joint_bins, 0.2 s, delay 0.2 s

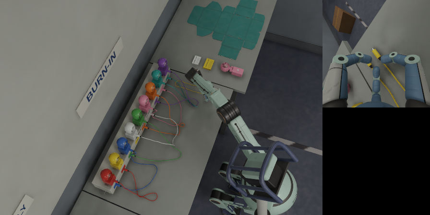R joints 34 40 56 -20 98 -47, 388 -384 30, -59 -14 -80, 78 18 -61, 24, tips 0 -20 133, 17 10 133, -17 10 133. Torso joints 53. Base. Camera 211 709 1868, 22 -42 -88, -92 -40 -4

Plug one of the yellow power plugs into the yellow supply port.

129 128 135 128 121 129 44 128 128 128 128 128 128 128 128 128 128 128 128 128
